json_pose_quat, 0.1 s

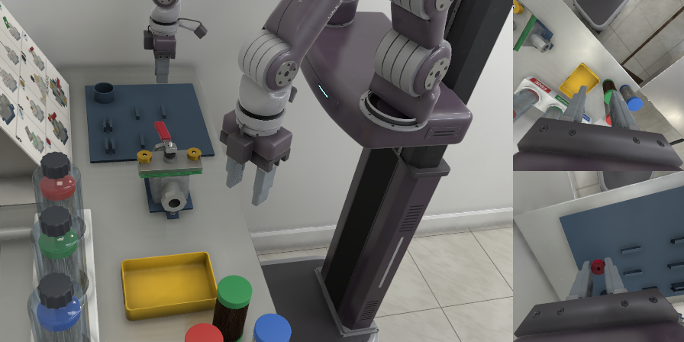R 424 -276 925, 1 -1 -100, 2 100 -1, 25. L 376 335 1106, 0 0 -100, -57 82 1, 43. Base. Camera 607 945 1698, -28 -71 -65, -96 25 14
{"right": {"position": [0.424, -0.276, 0.925], "rotation": [0.005, 0.012, 1.000, -0.003], "gripper": 0.025}, "left": {"position": [0.376, 0.335, 1.106], "rotation": [0.001, 0.298, -0.954, -0.003], "gripper": 0.043}, "base": [0.000, 0.000, 0.000]}

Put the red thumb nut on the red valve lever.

{"right": {"position": [0.430, -0.220, 0.945], "rotation": [0.001, -0.118, 0.993, -0.002], "gripper": 0.000}, "left": {"position": [0.389, 0.313, 1.103], "rotation": [0.002, 0.494, -0.869, -0.003]}}
